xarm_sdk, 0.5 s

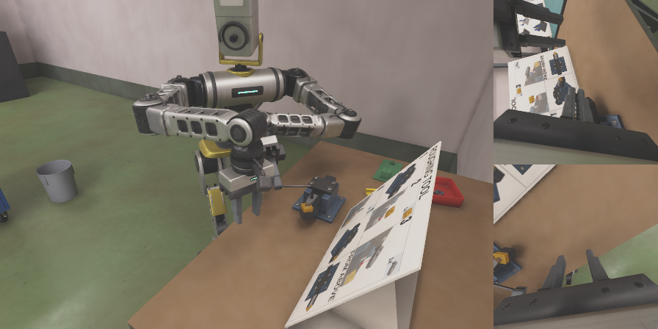R 564 -175 114, 0 1 -100, 24 -97 -1, 40. L 480 -57 114, 87 -11 -48, -46 20 -87, 4. Base. Camera 1029 -356 524, -81 31 -49, 36 93 1
right.set_servo_cartesian([564.2, -175.0, 114.2, -179.6, 0.0, 13.8])
right.set_gripper_position(306)
left.set_servo_cartesian([479.8, -57.1, 113.6, -119.2, 7.1, -101.2])
left.set_gripper_position(31)
base.move(0.0, 0.0, 0.0)

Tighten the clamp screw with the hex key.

right.set_servo_cartesian([564.4, -174.7, 114.5, -179.6, 0.0, 13.8])
left.set_servo_cartesian([469.1, -47.9, 112.9, -119.1, 6.5, -108.9])
left.set_gripper_position(0)
base.move(0.0, -0.1, 0.0)
